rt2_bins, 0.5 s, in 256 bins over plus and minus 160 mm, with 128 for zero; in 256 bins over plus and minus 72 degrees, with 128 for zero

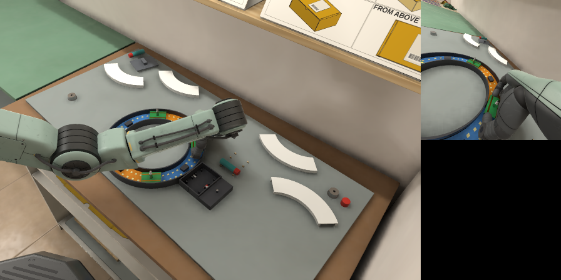R 482 -497 783, -9 23 -97, 97 25 -3, 29, tips 23 23 131, 22 89 132, 8 54 76, -14 51 67. Base. Camera -176 -660 1510, 68 12 -72, 22 -97 5

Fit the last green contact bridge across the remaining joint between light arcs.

0 128 129 134 128 128 128 187 127 125 130 128 131 131 128 128 128 128 128 128 128 128 128
